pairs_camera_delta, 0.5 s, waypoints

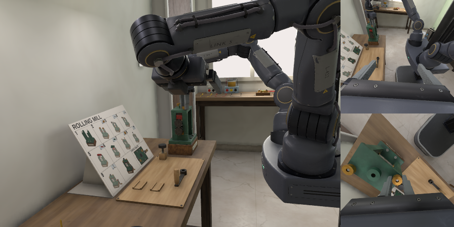R 71 -34 1317, 4 98 18, 51 14 -85, 25. L 60 -60 657, 41 29 87, 90 2 -43, 110. Base. Camera 459, -5 -98 -19

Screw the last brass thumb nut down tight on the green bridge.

R: position x=+0 y=-1 z=+0 rotation rx=+0.1 ry=+2.1 rz=+0.3 grip=+15 | L: position x=+0 y=+0 z=+0 rotation rx=+0.0 ry=+0.0 rz=+0.1 | base forward=+0 left=+0 turn_left=+0.0
